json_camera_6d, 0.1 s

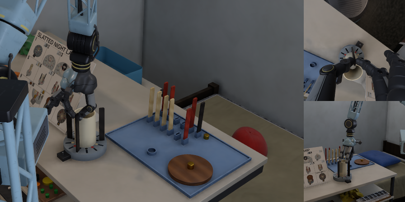R -257 43 1608, -15 85 51, -94 -28 19, 0, tips 0 -11 175, 30 94 176, 0 12 177, -30 95 176. Base. Camera 1053, 5 -86 -51
{"arm": {"position": [-0.257, 0.043, 1.608], "rotation": [-0.306, 0.451, -0.838, -0.940, -0.283, 0.190], "gripper": 0.000, "thumb": [0.000, -0.011, 0.175], "index": [0.030, 0.094, 0.176], "middle": [0.000, 0.012, 0.177], "ring": [-0.030, 0.095, 0.176]}, "base": [0.000, 0.000, 0.000]}

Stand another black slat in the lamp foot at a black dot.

{"arm": {"position": [-0.257, 0.047, 1.611], "rotation": [-0.306, 0.452, -0.838, -0.940, -0.283, 0.191], "gripper": 0.000, "thumb": [0.000, 0.002, 0.169], "index": [0.030, 0.094, 0.176], "middle": [0.000, -0.008, 0.168], "ring": [-0.030, 0.095, 0.177]}, "base": [0.000, 0.000, 0.000]}
